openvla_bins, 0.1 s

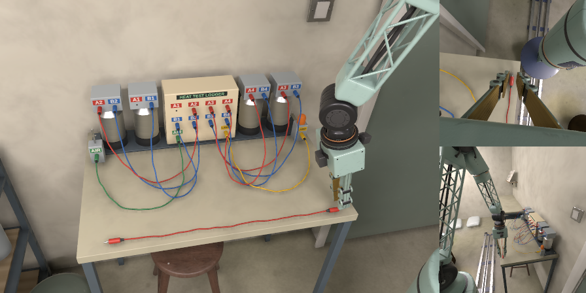R 355 151 1082, 23 72 65, 19 63 -76, 24. Base. Camera 847, 4 -77 -63

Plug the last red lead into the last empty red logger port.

124 133 131 128 127 127 34 128 128 128
